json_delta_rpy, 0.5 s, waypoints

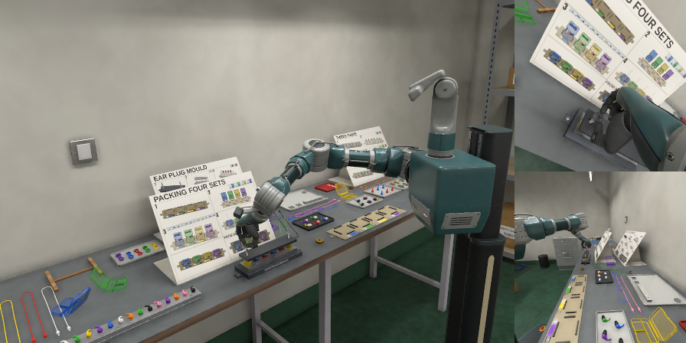R 653 -22 94, 1 0 -100, 59 -81 1, 8, tips 18 30 107, 18 63 108, 6 44 64, -10 42 57, -22 41 52. Base. Camera 612 1103 668, 0 -96 -27, -100 2 -5

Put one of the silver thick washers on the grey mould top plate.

{"arm": {"position": {"x": 0.0, "y": 0.6, "z": -14.1}, "grip": 0.00, "thumb": {"thumb_x": -0.1, "thumb_y": 2.0, "thumb_z": -1.9}, "index": {"index_x": 0.6, "index_y": -3.1, "index_z": -1.6}, "middle": {"middle_x": 0.0, "middle_y": 0.1, "middle_z": 0.0}, "ring": {"ring_x": -0.2, "ring_y": 0.2, "ring_z": -0.3}, "little": {"little_x": 0.5, "little_y": -0.4, "little_z": 0.3}}, "base": {"forward": -0.1, "left": 0.0, "turn_left": 0.0}}
